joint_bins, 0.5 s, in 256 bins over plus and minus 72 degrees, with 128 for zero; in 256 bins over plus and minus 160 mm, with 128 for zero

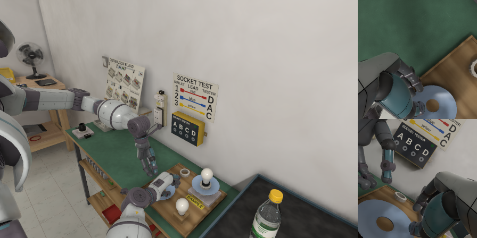R joints 29 49 -44 126 -23 -47 69, 616 -147 59, 56 12 -82, 80 16 58, 25, tips 22 35 153, 30 80 155, 6 81 155. L joints 86 38 -84 112 72 -77 162, 599 -25 82, 0 -75 -66, -1 -66 75, 20, tips 21 -38 153, 33 -78 154, 9 -79 154. Torso joints 498. Base. Camera 190 -689 772, 57 69 -45, 78 -62 4

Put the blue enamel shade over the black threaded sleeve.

125 126 129 124 124 132 130 54 128 128 128 128 128 128 128 128 128 128 128 128 128 128 128 128 45 128 128 128 128 128 128 128 128 128 128 128 128 128
